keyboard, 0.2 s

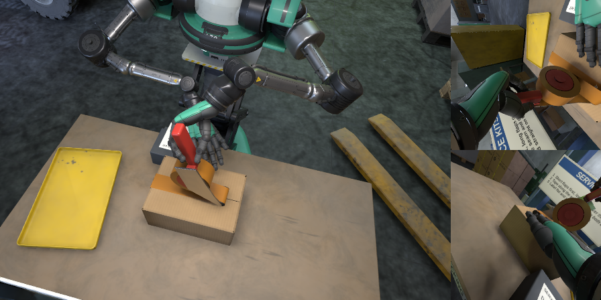R 9 775 515, 11 94 -31, 32 -33 -89, 29, tips 56 104 74, 27 143 97, 4 153 102, -18 145 97, -40 123 85. L -37 561 356, -2 65 -76, 95 -23 -22, 16, tips 15 -29 124, 20 -60 125, 4 -61 125, -12 -54 120, -27 -57 109. Base. Camera 875, 7 83 56, 100 -8 0

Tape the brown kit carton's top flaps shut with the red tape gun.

L> x15 B -3 23 0.0
